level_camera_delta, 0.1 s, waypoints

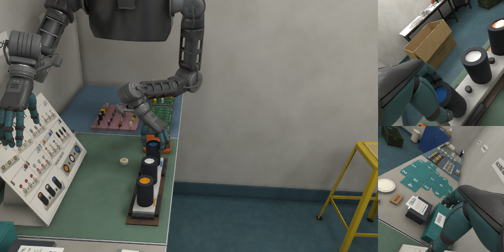R -403 463 775, 0 100 0, -3 0 -100, 96, tips 15 -12 123, 21 106 124, 4 106 125, -13 107 122. L -99 698 1090, 0 100 0, -93 0 37, 52, tips 15 -10 124, 24 -78 126, 6 -77 126, -10 -40 66. Base. Camera 1626, 2 48 87, 100 -5 0

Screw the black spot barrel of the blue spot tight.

R500501501 L499500501500501500482t501480498i499510499m500509498r500500497
